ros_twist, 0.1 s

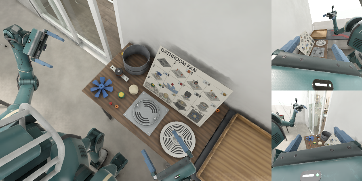R 319 -299 438, 43 90 -7, 87 -39 31, 110. L 373 254 436, 17 -98 -8, -92 -13 -37, 110. Base. Camera 234 -291 1051, 29 25 -92, 59 -81 -4

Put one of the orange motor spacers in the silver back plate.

right_twist: {linear: {x: 0.000, y: 0.000, z: 0.000}, angular: {x: 0.00, y: 0.00, z: 0.00}}
right_gripper: {position: 0.110}
left_twist: {linear: {x: 0.000, y: 0.000, z: 0.000}, angular: {x: 0.00, y: 0.00, z: 0.00}}
left_gripper: {position: 0.110}
cmd_vel: {linear: {x: 0.171, y: -0.159}, angular: {z: 0.13}}
